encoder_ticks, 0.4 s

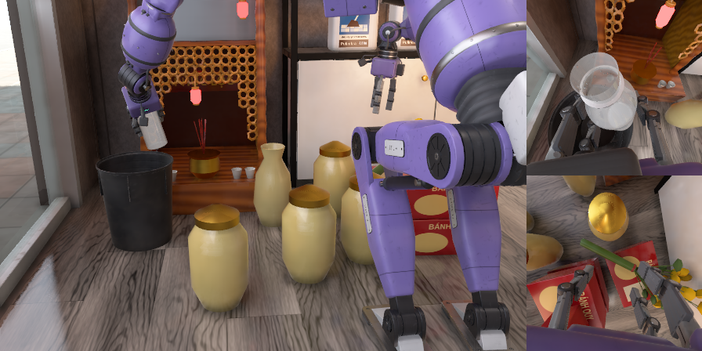R joints 114 56 -77 87 -101 72 -3, 725 -63 401, 4 9 -100, 87 -49 0, 76. L joints 77 103 -100 68 -113 -33 -115, 622 707 399, 77 1 -64, 21 -95 24, 62. Torso joints 29. Camera -954 480 740, 94 -8 -32, -9 -100 -1
3340,2684,1168,3038,899,2862,2019,76,2928,3218,909,2820,760,1673,739,62,29

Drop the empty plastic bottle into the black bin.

3311,2676,1174,3007,884,2837,2129,77,2893,3187,928,2764,849,1722,573,54,29
